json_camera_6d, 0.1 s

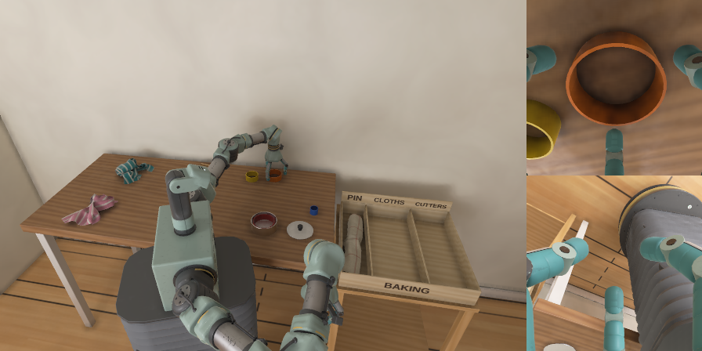R 146 391 921, 1 83 55, -98 -9 16, 49, tips 0 -32 146, 28 16 147, -28 16 146. L 57 -14 1820, 2 83 56, 100 -2 -1, 103, tips 0 60 147, 51 -30 147, -52 -30 147. Base. Camera 1880, -2 -83 -55
{"right": {"position": [0.146, 0.391, 0.921], "rotation": [-0.182, 0.546, -0.818, -0.983, -0.091, 0.159], "gripper": 0.049, "thumb": [0.000, -0.032, 0.146], "index": [0.028, 0.016, 0.147], "middle": [-0.028, 0.016, 0.146]}, "left": {"position": [0.057, -0.014, 1.820], "rotation": [0.002, -0.556, 0.831, 1.000, -0.017, -0.015], "gripper": 0.103, "thumb": [0.000, 0.060, 0.147], "index": [0.051, -0.030, 0.147], "middle": [-0.052, -0.030, 0.147]}, "base": [0.000, 0.000, 0.000]}

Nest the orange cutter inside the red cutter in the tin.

{"right": {"position": [0.147, 0.391, 0.921], "rotation": [-0.183, 0.547, -0.817, -0.983, -0.091, 0.159], "gripper": 0.049, "thumb": [0.000, -0.032, 0.146], "index": [0.028, 0.016, 0.147], "middle": [-0.028, 0.016, 0.146]}, "left": {"position": [0.057, -0.014, 1.820], "rotation": [0.002, -0.556, 0.831, 1.000, -0.019, -0.015], "gripper": 0.101, "thumb": [0.000, 0.058, 0.147], "index": [0.050, -0.029, 0.147], "middle": [-0.050, -0.029, 0.147]}, "base": [0.000, 0.000, 0.000]}
